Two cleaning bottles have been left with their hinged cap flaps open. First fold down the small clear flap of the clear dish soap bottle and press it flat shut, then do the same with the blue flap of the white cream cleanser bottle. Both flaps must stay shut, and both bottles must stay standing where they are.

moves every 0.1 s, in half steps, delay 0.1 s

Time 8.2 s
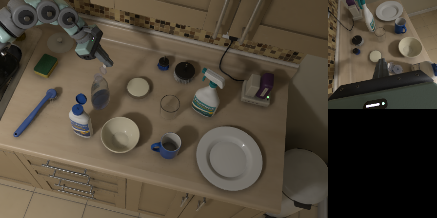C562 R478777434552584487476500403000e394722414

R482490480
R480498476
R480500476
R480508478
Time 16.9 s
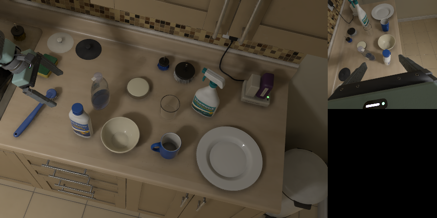C562 R438763398556583498495500400110e347725394

hold
hold
hold
hold
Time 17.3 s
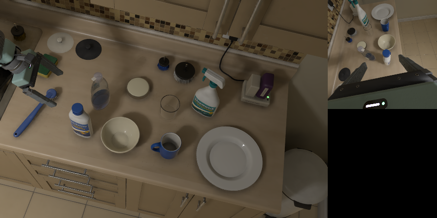C562 R438763398556583498495500400110e347725394

done
